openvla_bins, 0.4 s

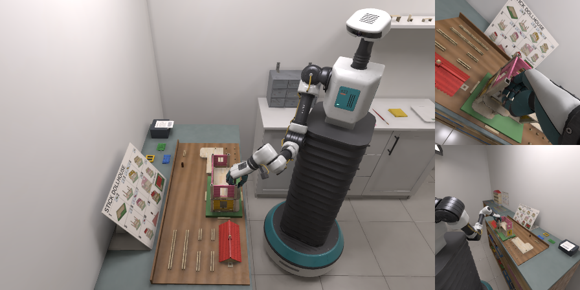R 87 190 1272, -7 75 66, -100 -3 -8, 0, tips 16 44 121, 22 59 123, 5 58 122, -12 67 122, -28 69 109. Base. Camera 1119, 0 -77 -63

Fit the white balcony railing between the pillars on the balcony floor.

128 132 132 121 128 128 0 128 128 128 128 128 128 128 128 128 128 128 128 128 128 128 128 128 128
